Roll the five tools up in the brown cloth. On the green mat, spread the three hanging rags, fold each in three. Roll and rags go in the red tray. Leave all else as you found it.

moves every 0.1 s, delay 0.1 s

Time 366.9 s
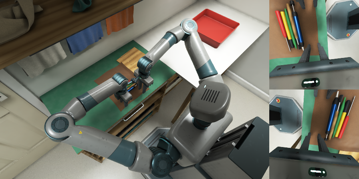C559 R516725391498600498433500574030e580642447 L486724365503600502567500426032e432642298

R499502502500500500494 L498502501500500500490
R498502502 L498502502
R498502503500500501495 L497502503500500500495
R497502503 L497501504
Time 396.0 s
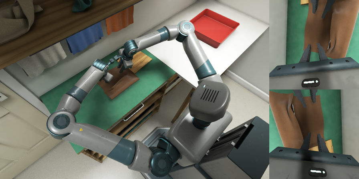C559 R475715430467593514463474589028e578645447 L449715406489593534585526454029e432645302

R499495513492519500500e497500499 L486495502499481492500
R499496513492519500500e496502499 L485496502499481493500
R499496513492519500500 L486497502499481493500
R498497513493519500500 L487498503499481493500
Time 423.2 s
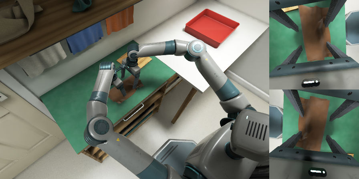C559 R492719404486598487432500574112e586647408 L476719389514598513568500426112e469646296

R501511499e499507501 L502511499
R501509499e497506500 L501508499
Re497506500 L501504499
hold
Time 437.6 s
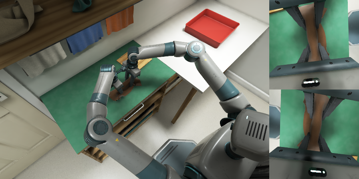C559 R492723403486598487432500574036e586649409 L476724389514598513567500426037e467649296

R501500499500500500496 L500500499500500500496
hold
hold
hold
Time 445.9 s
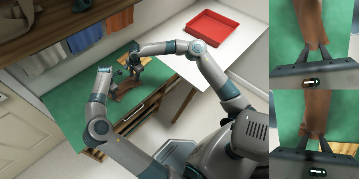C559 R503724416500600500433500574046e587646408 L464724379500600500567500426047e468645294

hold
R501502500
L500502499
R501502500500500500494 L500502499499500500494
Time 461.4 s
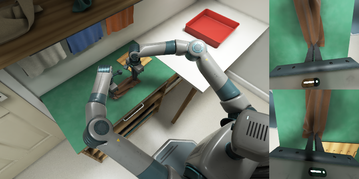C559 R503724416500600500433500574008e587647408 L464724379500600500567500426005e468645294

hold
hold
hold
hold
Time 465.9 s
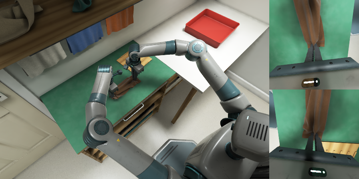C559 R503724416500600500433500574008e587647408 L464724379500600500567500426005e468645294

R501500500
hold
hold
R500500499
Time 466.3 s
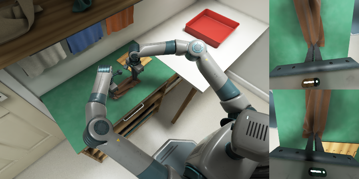C559 R503724416500600500433500574008e587647408 L464724379500600500567500426005e468645294

hold
hold
R501500500500500500510
hold
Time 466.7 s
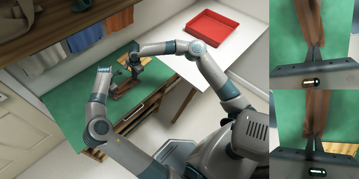C559 R503724416500600500433500574008e587647408 L464724379500600500567500426005e468645294

L501503499
hold
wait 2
R501499500500500500491
R501499500500500500491
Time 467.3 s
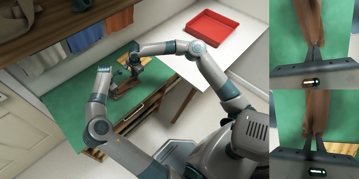C559 R503724416500600500433500574018e587647408 L464724379500600500567500426005e468645294

R500499500500500500495
R500500499
hold
hold
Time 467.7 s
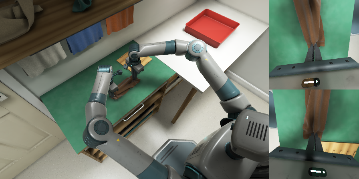C559 R502724416500600500433500574004e587647408 L464724379500600500567500426005e468645294

hold
R501500500500500500490
hold
hold
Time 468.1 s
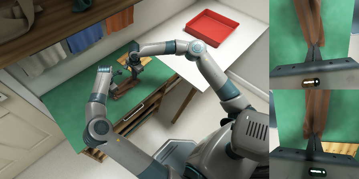C559 R502724416500600500433500574004e587647408 L464724379500600500567500426005e468645294

hold
hold
hold
hold
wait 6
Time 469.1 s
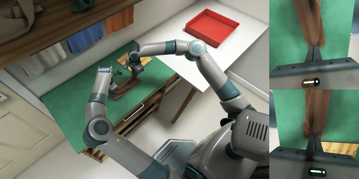C559 R503724416500600500433500574004e587647408 L464724379500600500567500426005e468645294

hold
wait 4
R501501499 L501501499
R501500499 L501499499
R501497499 L501496500
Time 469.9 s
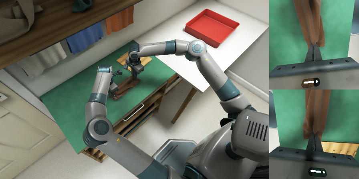C559 R503724416500600500433500574004e587647408 L464724379500600500567500426005e468645294

R501494499 L501492500
R501490498 L501490501
R501488498 L501488501
R501487498 L501488501
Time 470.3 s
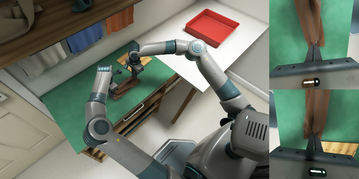C559 R503722416500600500433500574004e587646408 L464722379500600500567500426005e468645294

R501488498 L501487500
R500488498 L502488500
R500489497 L502488501
R500488497 L502488501
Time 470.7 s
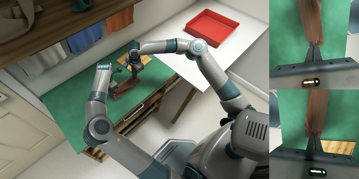C559 R503718416500600500433500574004e587645408 L464718380500600500567500426005e469643294

R501489498 L502488501500501500500
R501490498500501500500 L502489501
R500492498 L501491501
L501494500500500500500
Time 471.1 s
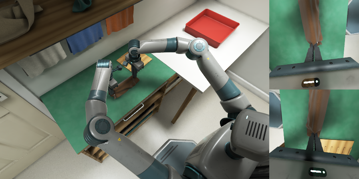C559 R502715415500600500433500574004e587643407 L464715380500600500567500426005e470642295

R500497499
hold
hold
hold
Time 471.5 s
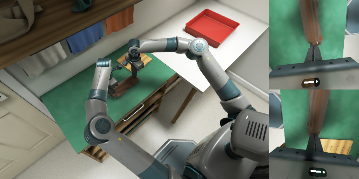C559 R502714415500600500433500574004e587643407 L464713380500600500567500426005e470642295

R501499499
hold
hold
hold
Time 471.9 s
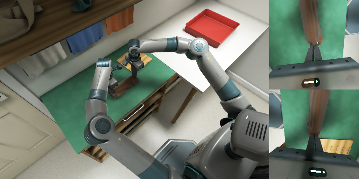C559 R502714415500600500433500574004e587643407 L464713380500600500567500426005e470642295

hold
hold
hold
hold
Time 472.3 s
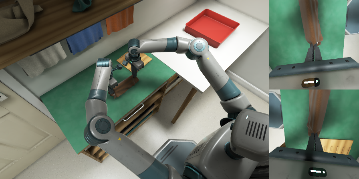C559 R502714415500600500433500574004e587643407 L464713380500600500567500426005e470642295

hold
R501495499 L501495500
R501490499e497496496 L501491500e505496504
R501483499 L502484500
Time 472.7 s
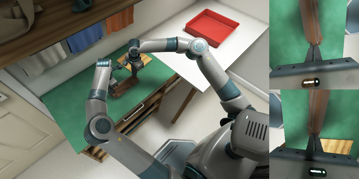C559 R502714415500600500433500574004e587643407 L464713380500600500567500426005e470641295

R501477498 L502479499
R500474498500499500500 L502477499
R500473498 L501476500
R500474498 L502476501
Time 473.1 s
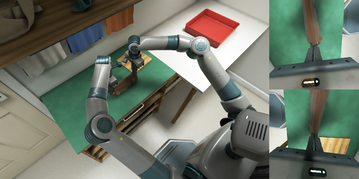C559 R502707415500600500433500574004e587639405 L464707380500600500567500426005e472638295

R500474498 L502476500
R500474498e496492491 L502476500
R500473499500500501500e496490491 L502476500
R501473499 L502475501
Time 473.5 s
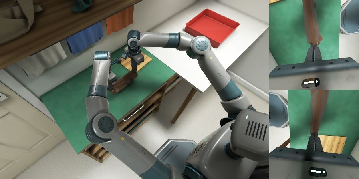C559 R502699415501600500433500574004e586636403 L464700380500600500567500426005e474636295

R501474498 L502476500
R500478498 L502479500
R500482498 L502484500
L502490500e506497506
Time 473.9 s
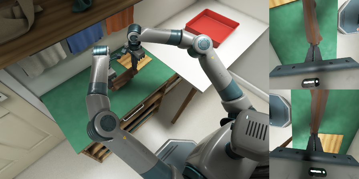C559 R502690415500600500433500574004e586632400 L464692380500600500567500426005e476633296

hold
hold
hold
hold
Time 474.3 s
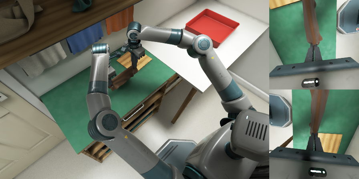C559 R502688415500600500433500574004e585632399 L464689380500600500567500426005e477631297

hold
hold
hold
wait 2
B500498500
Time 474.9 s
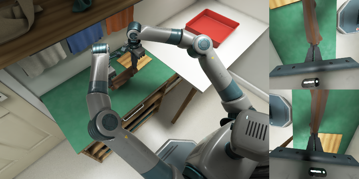C559 R502688415500600500433500574004e586632399 L464689380500600500567500426005e477631297

B500497500
R501499499 L503499501 B500495500
B500494500
B500492501
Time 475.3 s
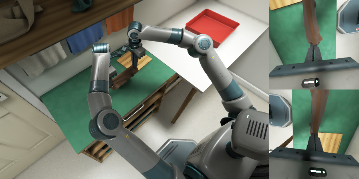C559 R503688416500600500433500574004e586632400 L465689381500600500567500426005e478631297

B500491500
B500491500
B500491500
B500490500
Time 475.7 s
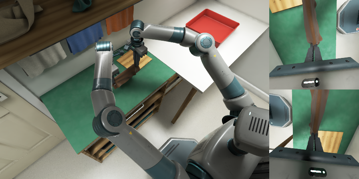C559 R506688418500600500433500574004e589632402 L468689384500600500567500426005e481631300

B500490500
B500490501
B499491501
B499492500
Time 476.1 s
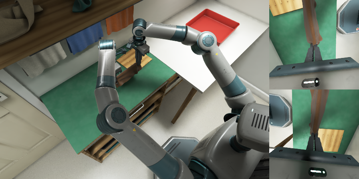C559 R509688421500600500433500574004e592632405 L471689387500600500567500426005e484631303

B500493500
B500493500
B500495500
B500497500
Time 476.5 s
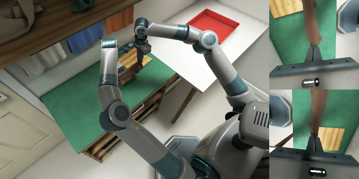C559 R512688423500600500433500574004e595632407 L474689389500600500567500426005e486631305

hold
B500499500
B500498500
B500497500
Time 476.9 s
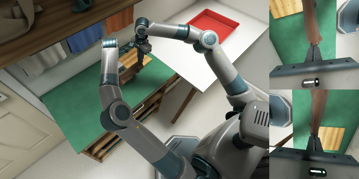C559 R512688423500600500433500574004e595632408 L474689389500600500567500426005e487631305

B500495500
B500493500
B500492501
B500492500
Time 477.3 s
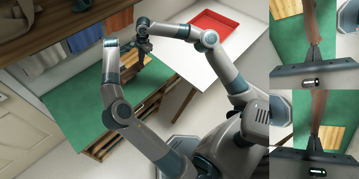C559 R514688425500600500433500574004e597632409 L476689391500600500567500426005e489631307

B500491500
B500490500
B500490501
B500490500
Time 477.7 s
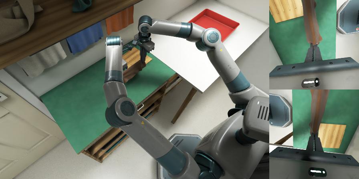C559 R517688428500600500433500574004e600632412 L479689393500600500567500426005e492631309

B500490500
B500491500
B500492500
B500493500
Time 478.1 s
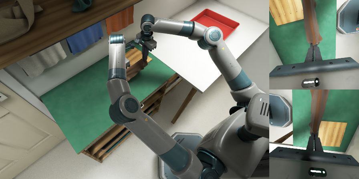C559 R520688431500600500433500574004e603632415 L482689396500600500567500426005e495631312

B500494501
B499495500
hold
hold
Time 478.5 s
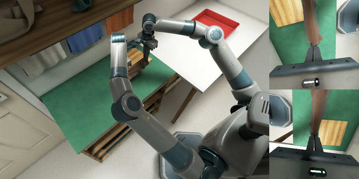C559 R522688432500600500433500574004e605632417 L484689398500600500567500426005e497631314

B500499500
B500498501
B500496501
B500495500
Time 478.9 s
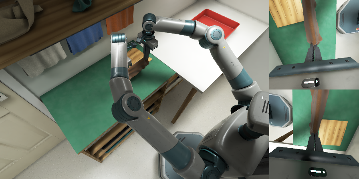C559 R522688432500600500432500574004e605632417 L484689398500600500567500426005e497631314

B500493500
B500492500
B500491500
B500491500
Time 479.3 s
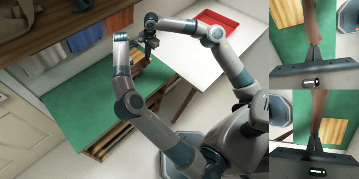C559 R524688434500600500432500574004e607632419 L486689400500600500567500426005e499631316

B500491500
B500490500
B500490501
B500490501
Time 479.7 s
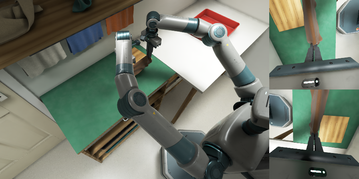C559 R527688437500600500432500574004e610632422 L489689403500600500567500426005e502631319

B500491500
B500492500
B500493500
B500494500
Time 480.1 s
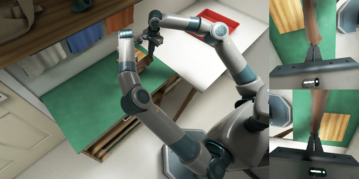C559 R530688440500600500432500574004e613632424 L492689405500600500568500426005e505631321

B500496500
B500497500
hold
hold
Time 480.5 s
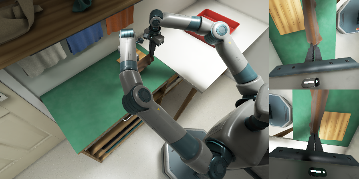C559 R531688441500600500432500574004e615632426 L494689406500600500568500426005e507631323

B500498500
B500496500
B500495500
B500493500
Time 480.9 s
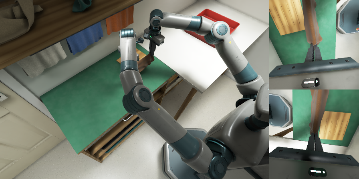C559 R532688442500600500432500574004e615632426 L494689407500600500568500426005e507631323

B500492501
B500491501
B499491500
B499490500
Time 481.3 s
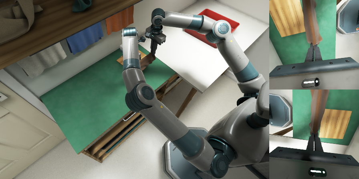C559 R535688444500600500432500574004e618632429 L497689409500600500568500426005e510631325

B500490500
B500490500
B500491500
B500491500
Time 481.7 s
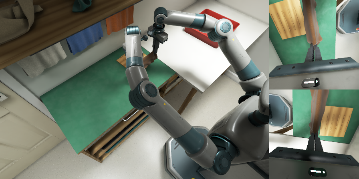C559 R538688447500600500432500574004e621632431 L500689412500600500568500426005e513631328

B500492500
B500493501
B500494500
B500496500
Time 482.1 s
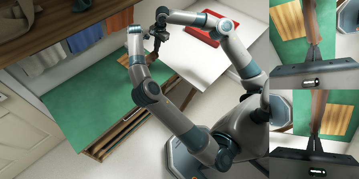C559 R540688449500600500432500573004e623632434 L503689414500600500568500426005e516631330

B500498500
hold
B500499500
B500497500
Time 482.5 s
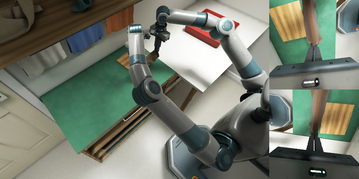C559 R541688450500600500432500573004e624632435 L503689415500600500568500426005e517631331

B500496500
B500495500
B500493500
B500492501
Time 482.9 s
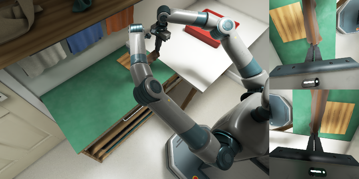C559 R542688451500600500432500573004e625632436 L505689416500600500568500426005e518631332

B500491501
B500490500
B499490500
B499490500
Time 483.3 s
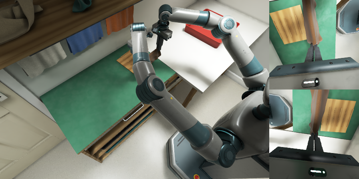C559 R545688454500600500432500573004e628632438 L507689419500600500568500427005e521631335

B500490500
B500491500
B500491500
B500492500
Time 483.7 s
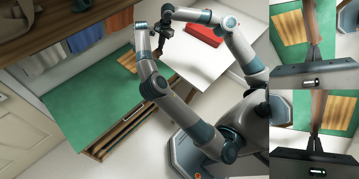C559 R548688456500600500432500573004e631632441 L511689422500600500568500427005e524631337

B500493501
B500495500
B500496500
hold
